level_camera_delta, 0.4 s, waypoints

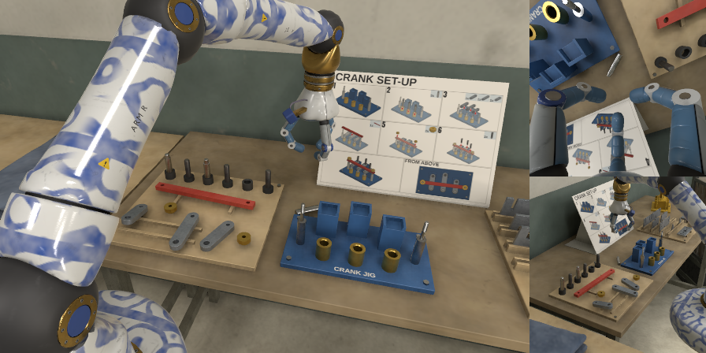R 106 391 700, 0 100 0, -31 0 95, 35, tips 0 -26 133, 22 13 132, -22 13 132. Base. Camera 537, 0 54 84, 100 0 0

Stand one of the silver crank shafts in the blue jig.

R498650499500500500501t500500500i500500500m500500500 B500500500
